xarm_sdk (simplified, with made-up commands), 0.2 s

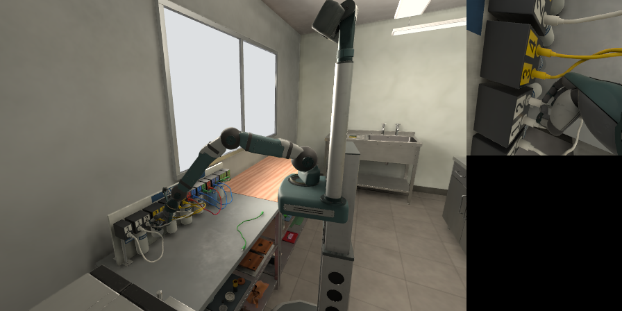R 745 270 174, 69 61 -39, -7 -48 -87, 0, tips 16 37 105, 18 58 108, 6 44 68. Base. Camera -7 1002 768, 37 -90 -25, -93 -37 -4
arm.set_servo_cartesian([744.8, 270.5, 173.8, -114.2, -16.7, -41.3])
arm.set_gripper_position(0)
arm.move_thumb(15.7, 37.4, 105.2)
arm.move_index(18.4, 57.6, 108.3)
arm.move_middle(6.3, 43.9, 67.6)
base.move(0.0, 0.0, 0.0)

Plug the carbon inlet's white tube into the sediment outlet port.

arm.set_servo_cartesian([744.1, 273.7, 173.7, -114.1, -16.9, -40.8])
arm.move_thumb(19.6, 48.9, 99.2)
arm.move_index(21.4, 45.1, 100.7)
arm.move_middle(6.3, 43.9, 67.1)
